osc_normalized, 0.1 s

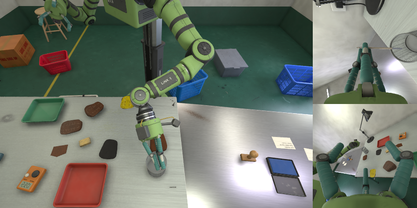R 407 -43 407, 45 89 -7, 89 -45 -11, 102. L 464 630 193, 37 80 -47, 28 -58 -76, 8. Camera 563 709 681, -43 -43 -80, -71 71 0

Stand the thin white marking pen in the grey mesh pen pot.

[0.000, 0.000, 0.000, 0.000, 0.000, 0.000, -1.00, -0.016, -0.027, -0.097, 0.000, 0.000, 0.000, 1.00]
